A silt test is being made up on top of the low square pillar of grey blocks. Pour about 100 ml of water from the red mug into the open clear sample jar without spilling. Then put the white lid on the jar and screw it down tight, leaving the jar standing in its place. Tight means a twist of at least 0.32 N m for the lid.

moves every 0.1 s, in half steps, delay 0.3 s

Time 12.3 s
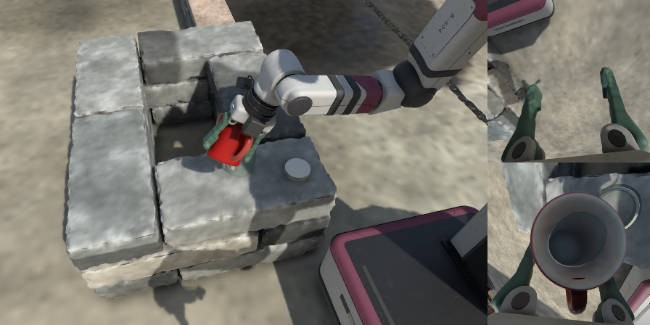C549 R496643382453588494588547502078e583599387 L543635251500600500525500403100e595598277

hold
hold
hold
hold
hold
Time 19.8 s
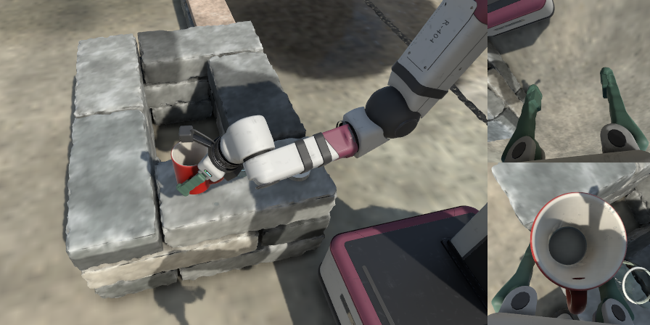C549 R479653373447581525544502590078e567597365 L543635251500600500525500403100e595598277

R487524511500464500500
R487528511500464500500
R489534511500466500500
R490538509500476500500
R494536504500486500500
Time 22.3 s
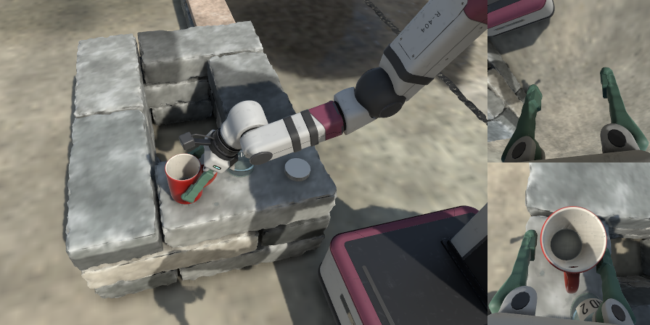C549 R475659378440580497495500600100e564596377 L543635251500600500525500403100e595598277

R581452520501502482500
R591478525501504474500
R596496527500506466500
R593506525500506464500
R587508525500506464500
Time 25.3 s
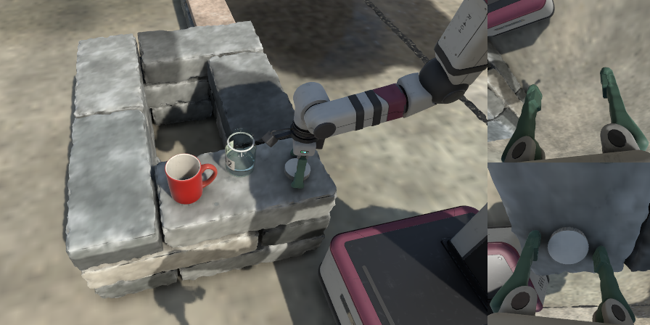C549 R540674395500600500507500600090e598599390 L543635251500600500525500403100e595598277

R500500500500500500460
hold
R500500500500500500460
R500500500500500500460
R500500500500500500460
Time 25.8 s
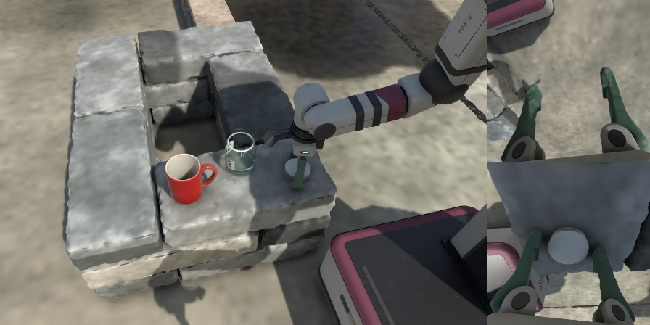C549 R540674395500600500507500600084e598599389 L543635251500600500525500403100e595598277

R500498500500500500460
R500500500500500500490
R500500500500500500490
R500498500500500500490
R496486500
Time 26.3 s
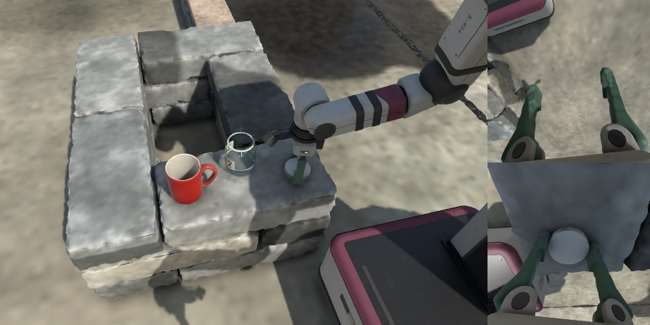C549 R540673395500600500507500600063e598599389 L543635251500600500525500403100e595598277

R492472500
R486450501
R480430501
R474418503500498498500
R468416504500494498500
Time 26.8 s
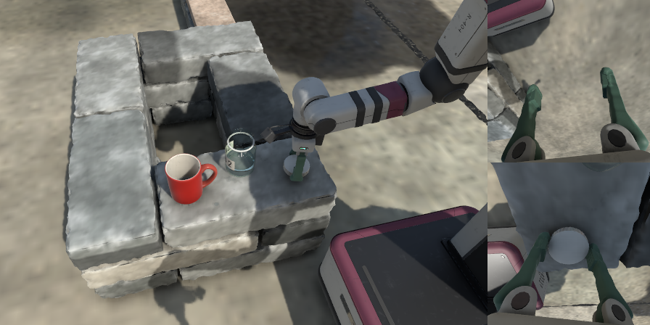C549 R539669395500600500507500600063e598598390 L543635251500600500525500403100e595598277

R456422504500492500500
R442432505500492500500
R426452506500492498500
R416472507500492500500
R414488507500494500500
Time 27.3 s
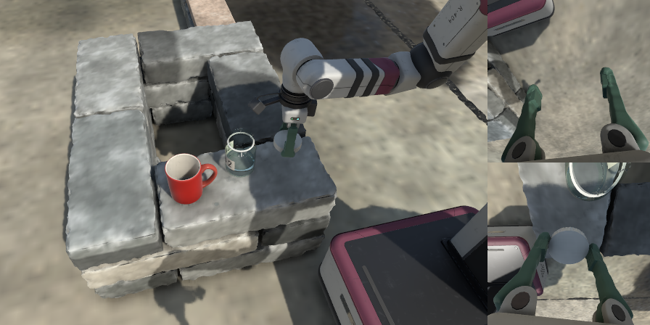C549 R530647396500600501502499600063e593596398 L543635251500600500525500403100e595598277

R418496506500496502500
R438498505500498502500
R462498504
R482500503
hold
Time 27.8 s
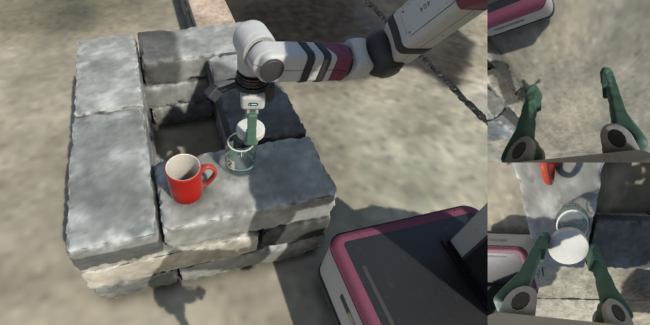C549 R510642398501600500497500600063e570592401 L543635251500600500525500403100e595598277

R500500500
hold
hold
R502508500
R502516500
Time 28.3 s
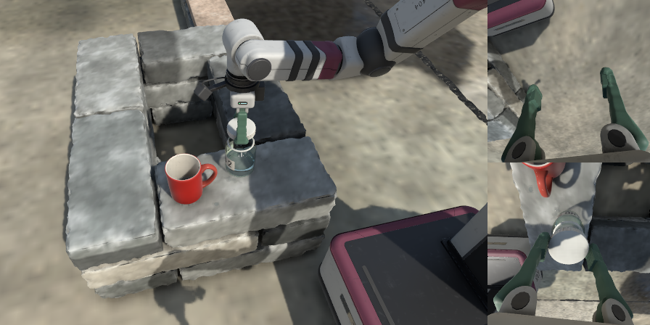C549 R504642398500600500497500600063e566591400 L543635251500600500525500403100e595598277

R500520500
R500520498
R500518498
R500514500
R500512500
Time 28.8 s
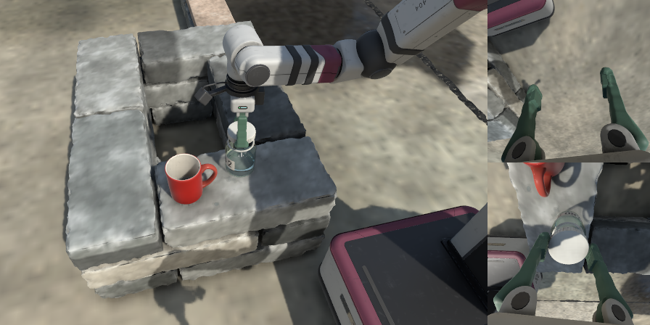C549 R504646398500600500497500600063e566592399 L543635251500600500525500403100e595598277

R500510500
hold
hold
hold
R502506500
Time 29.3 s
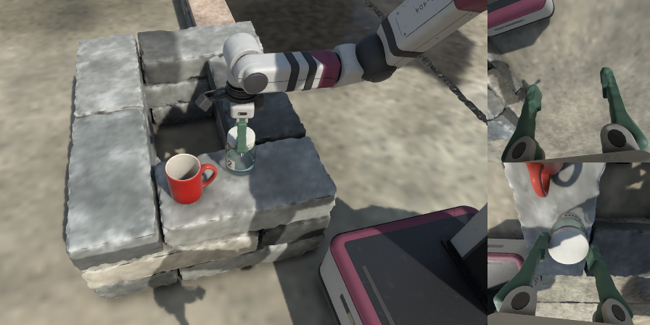C549 R504649398500600500497500600063e566592397 L543635251500600500525500403100e595598277

R502510500
R504516500498510500500
R504520500498524500500
R506524500500550500500
R506528502500574500500
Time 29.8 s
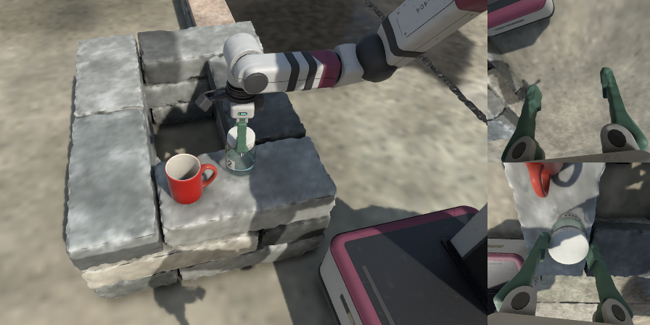C549 R504649398500600500498500600063e566592397 L543635251500600500525500403100e595598277

R506528502498586498500
R506528500498592498500
R506528500498596498500
R498506502500484498500
hold
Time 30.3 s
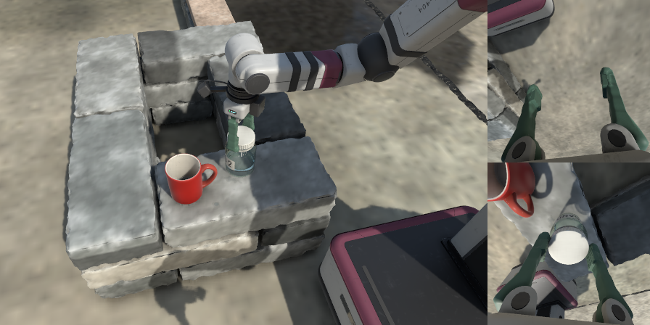C549 R504649399499600501554500584063e566592397 L544635251500600501525501403100e595597277

hold
L500500500
hold
R500504498
R500502500
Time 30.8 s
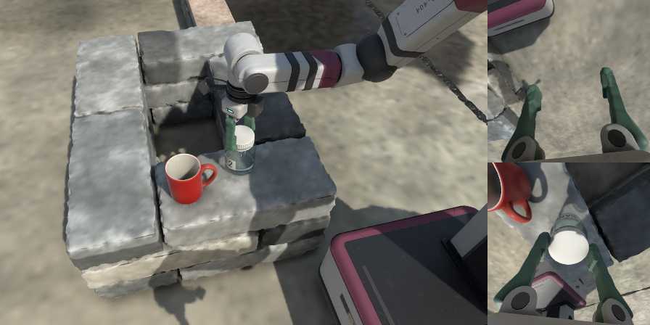C549 R504649399499600501555500583063e566592397 L543635251500600500525500403100e595598277

R500502500498500500512
hold
hold
R500502498
hold
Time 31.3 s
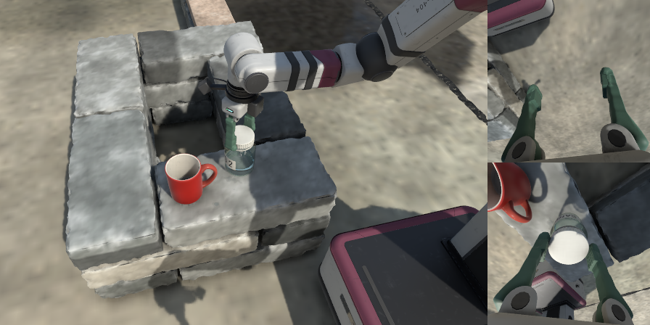C549 R504649399499600501555500583063e566592398 L543635251500600500525500403100e595598277

hold
R500498500
R500490500
R502484500
R502480502
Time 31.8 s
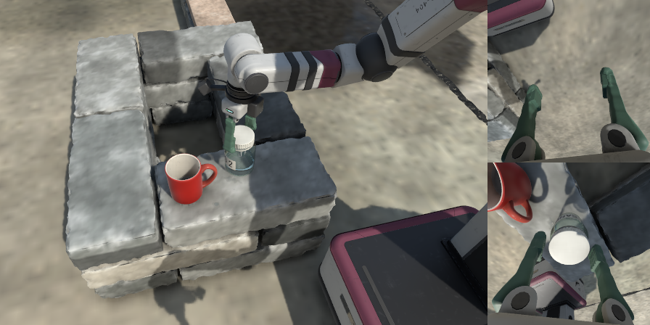C549 R504649399499600500555500583075e566592397 L543635251500600500525500403100e595598277

R500482502
R500490500
hold
hold
R500500500500500500471
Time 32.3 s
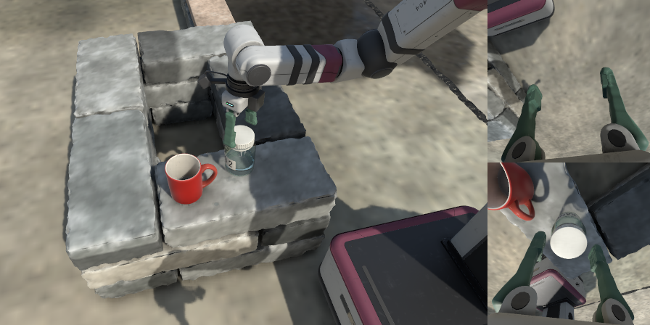C549 R504645399499600500555500583075e566592399 L543635251500600500525500403100e595598277

hold
hold
hold
hold
hold
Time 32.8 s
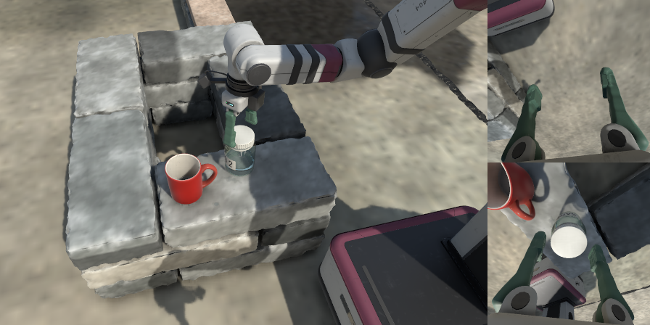C549 R504645399499600500555500583074e566591399 L543635251500600500525500403100e595598277

hold
hold
hold
R500502500500500498500
R500506498498500498500
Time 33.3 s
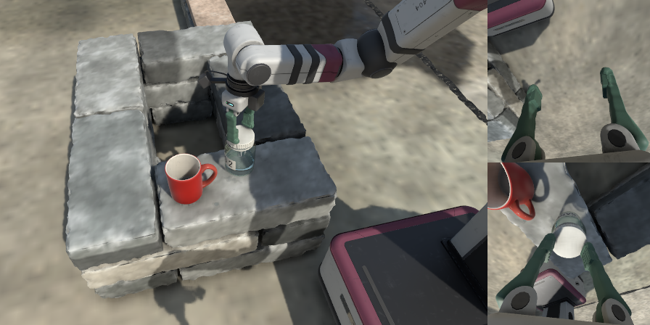C549 R504645399499600500555500583046e566591399 L543635251500600500525500403100e595598277

R502510498
R502514500
R504518502
R506524502
R506530502498508498500
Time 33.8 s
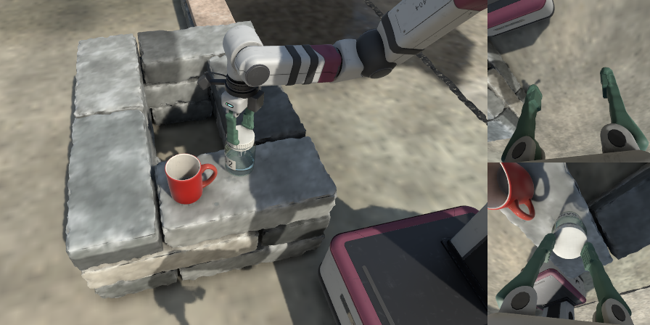C549 R504646399500600500555500583046e566591399 L543635251500600500525500403100e595598277

R506534502498516498500
R508536502498524498500
R498506502500496498500
R496508502500498498500
R496508502
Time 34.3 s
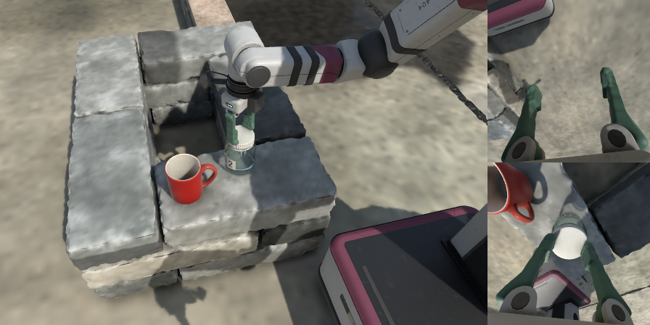C549 R504646399499600501561500579046e566591399 L544635251500600501525501403100e595597277

hold
R500508502
R500506502
hold
R500502502
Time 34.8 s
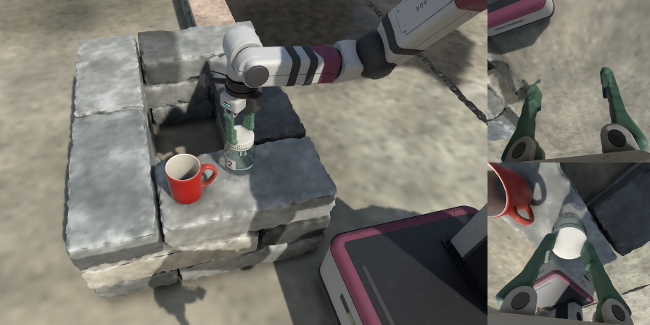C549 R504646399499600501562500578046e565592399 L543635251500600500524500403100e595598277

R502502502
hold
hold
R502504500
R502508502498502500500
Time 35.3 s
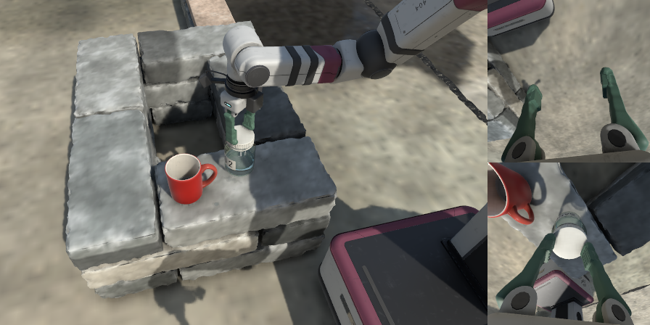C549 R504645399499600500562500578046e566592399 L543635251500600500525500403100e595598277

R504514502
R504520502
R506526502500506498500
R506532502500514498500
R508534502498522498500
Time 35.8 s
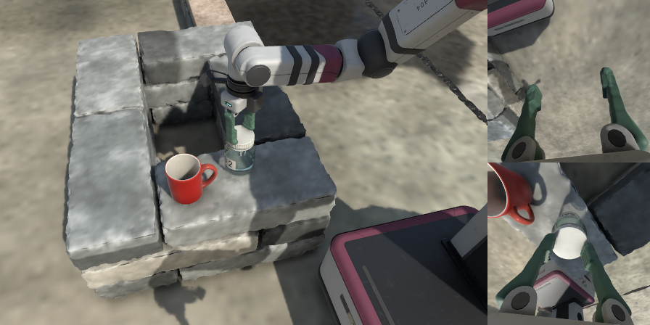C549 R504646399499600500563501578046e566591399 L543635251500600500525500403100e595597277

R508536502498530498500
R508536502498534498500
R498506502500498498500
hold
hold
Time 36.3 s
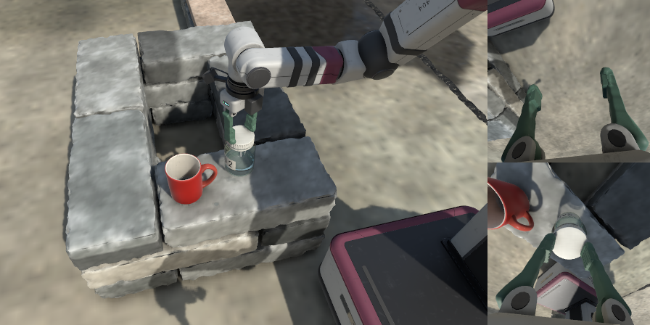C549 R504646399498600501576500565046e566592398 L544635251500600501525501403100e595597277

hold
hold
hold
R498510502498500500500
R500514502
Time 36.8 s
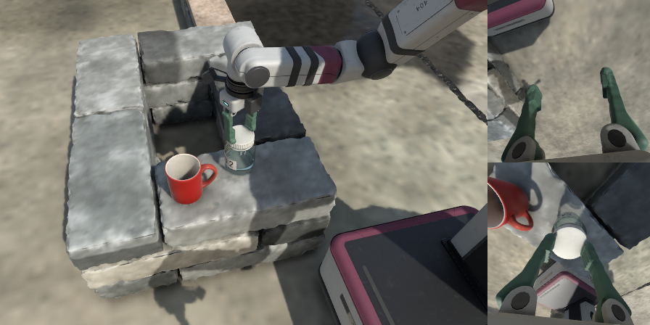C549 R504646399499600501573500568046e566592398 L543635251500600500524500403100e595598277

R500520502
R502526502
R502532502498504498500
R504538502498512498500
R496506502500500498500
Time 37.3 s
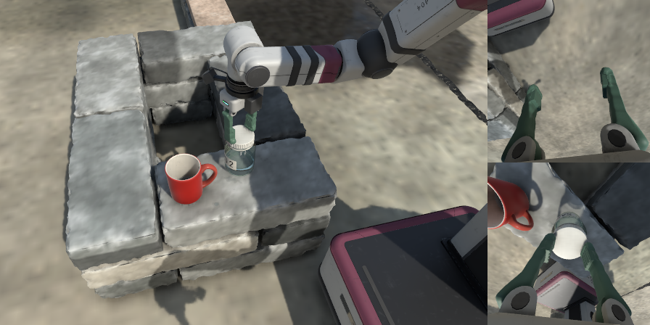C549 R504646399499600501573500568046e566591399 L544635251500600501525501403100e595597277

R496508502500498498500
hold
hold
hold
hold
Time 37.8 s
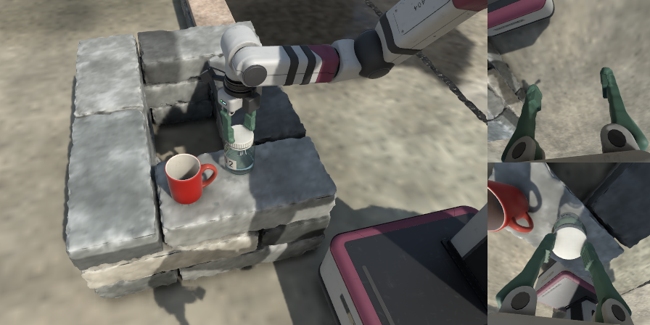C549 R504645399500600501575499566046e565591399 L543635251500600500525500403100e595598277

R500512502498500500500
R500516502
R502522502
R502528502498502500500
R502534502498508500500
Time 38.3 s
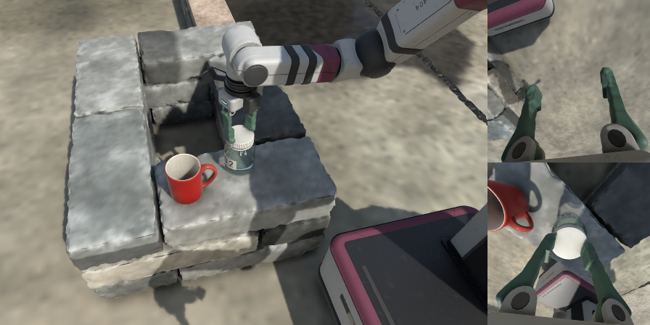C549 R504646399500600500575500566046e565591399 L544635251500600500525500403100e595598277

R502540502498514500500
R496508502500500498500
hold
hold
hold
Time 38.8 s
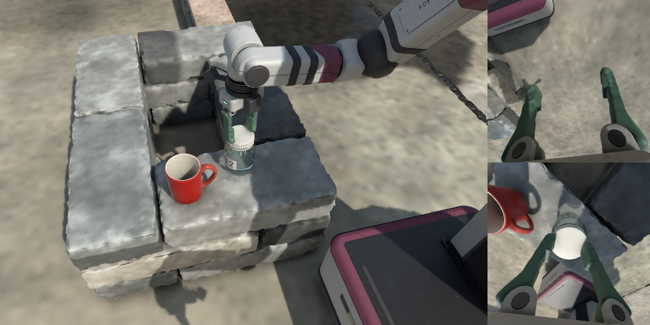C549 R504646399499600500578500562046e565591399 L544635251500600501525501403100e595597277

hold
hold
R500506502498502502534
R500502502498498502500
R500502502500478502500
